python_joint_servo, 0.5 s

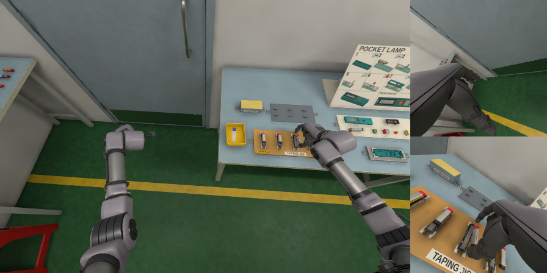R joints -13 44 92 31 -43 30, 422 -542 864, 2 9 -100, 94 -34 -1, 38, tips 15 10 125, 24 83 126, 5 44 74, -11 40 66, -27 38 59. L joints 33 -1 52 150 50 -150, 663 219 833, 3 20 -98, -93 -34 -10, 96, tips 15 12 123, 26 -105 124, 5 -106 125, -16 -106 122, -40 -102 103. Torso joints 554. Base. Camera 218 -18 1644, 40 -12 -91, -29 -96 0
right.servo_j([-0.234, 0.773, 1.608, 0.544, -0.755, 0.524])
right.gripper.move(0.038)
right.move_thumb(0.015, 0.010, 0.125)
right.move_index(0.024, 0.083, 0.126)
right.move_middle(0.005, 0.044, 0.074)
right.move_ring(-0.011, 0.040, 0.066)
right.move_little(-0.027, 0.038, 0.059)
left.servo_j([0.575, -0.018, 0.909, 2.621, 0.874, -2.625])
left.gripper.move(0.096)
left.move_thumb(0.015, 0.012, 0.123)
left.move_index(0.026, -0.105, 0.124)
left.move_middle(0.005, -0.106, 0.125)
left.move_ring(-0.016, -0.106, 0.122)
left.move_little(-0.040, -0.102, 0.103)
torso.move(0.554)
base.move(0.000, 0.000, 0.000)

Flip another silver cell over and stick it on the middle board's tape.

right.servo_j([-0.223, 0.812, 1.565, 0.725, -0.712, 0.305])
right.move_index(0.024, 0.084, 0.126)
right.move_middle(0.005, 0.044, 0.073)
right.move_little(-0.027, 0.037, 0.059)
left.servo_j([0.575, -0.018, 0.910, 2.621, 0.874, -2.625])
